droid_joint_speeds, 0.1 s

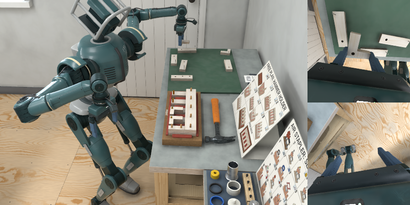R joints 107 78 -84 121 -75 108 -134, 344 -338 1042, 0 0 -100, 0 -100 0, 110. L joints 82 133 -79 97 96 -95 -13, 88 657 977, 0 0 -100, 37 -93 0, 62. Torso joints 352. Base. Camera 1162 -1087 1899, -50 66 -56, 81 59 -3

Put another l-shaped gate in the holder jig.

[0.00, 0.01, 0.00, 0.00, 0.00, 0.00, 0.00, 0.00, 0.00, 0.02, 0.03, 0.01, 0.01, -0.02, -0.01, 0.52, 0.000, 0.000, 0.000, 0.00]
